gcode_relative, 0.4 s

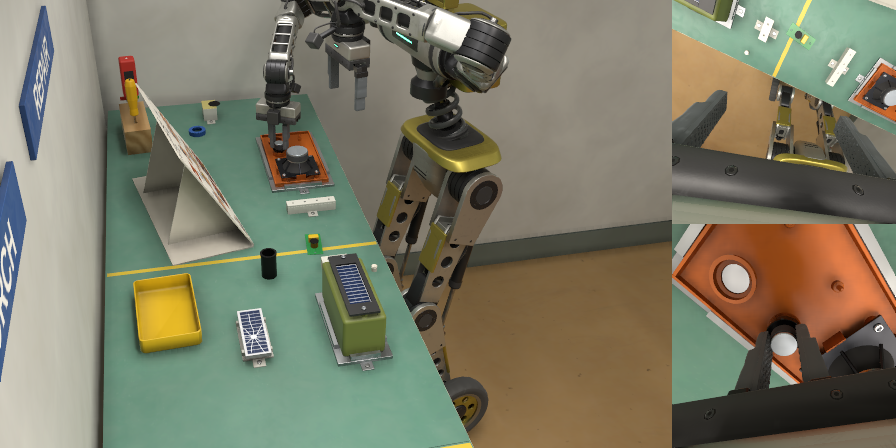R 326 -273 44, 0 0 -100, -74 67 0, 25. L 356 190 385, 0 0 -100, 0 -100 0, 110. Base. Camera 1064 1606 1090, -37 -75 -54, -90 43 1

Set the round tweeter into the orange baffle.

T1 G91 G1 X-0.1 Y0.0 Z-5.5 A0.0 B0.0 C0.0 S0.3
